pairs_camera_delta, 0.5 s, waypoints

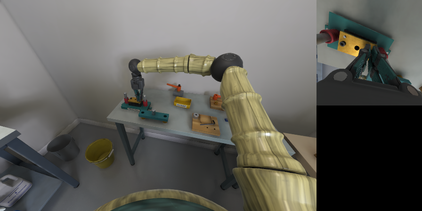R -141 -59 793, 0 80 60, 99 9 -11, 6. Camera 1385, 0 -79 -62

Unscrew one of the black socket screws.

position x=+0 y=+1 z=+0 rotation rx=+0.1 ry=-48.1 rz=-35.6 grip=+2
